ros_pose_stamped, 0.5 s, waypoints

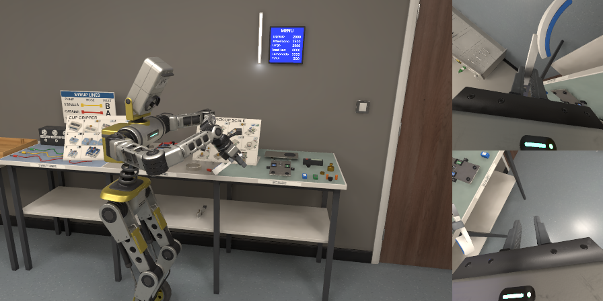R 560 -51 1082, 51 43 -75, 64 -76 0, 26. L 462 152 1024, 66 -11 -75, -30 87 -40, 13. Base. Camera 870 -1510 1591, -24 93 -29, 97 26 1
right_pose: {position: {x: 0.5597, y: -0.0510, z: 1.0823}, orientation: {x: -0.878, y: -0.320, z: -0.335, w: 0.124}}
right_gripper: {position: 0.0257}
left_pose: {position: {x: 0.4619, y: 0.1517, z: 1.0243}, orientation: {x: -0.217, y: 0.909, z: -0.140, w: 0.327}}
left_gripper: {position: 0.0131}
base: {forward: 0.0000, left: 0.0000, turn_left: 0.000}

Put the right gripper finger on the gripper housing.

right_pose: {position: {x: 0.5608, y: -0.0511, z: 1.0815}, orientation: {x: -0.878, y: -0.320, z: -0.334, w: 0.124}}
left_pose: {position: {x: 0.4627, y: 0.1516, z: 1.0240}, orientation: {x: -0.217, y: 0.909, z: -0.140, w: 0.327}}
left_gripper: {position: 0.0003}
base: {forward: -0.0321, left: 0.0001, turn_left: -0.003}
